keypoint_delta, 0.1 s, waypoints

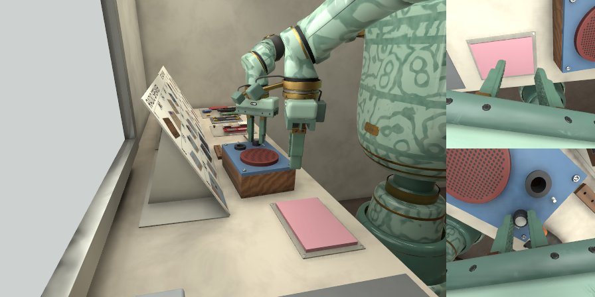R 91 253 713, 0 100 0, -87 0 49, 22. L 138 210 476, -1 100 0, 17 0 98, 46. Base. Camera 1145, -1 37 93, 100 3 0

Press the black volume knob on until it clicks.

R500506501481499511519499489 L499500500 B500500500
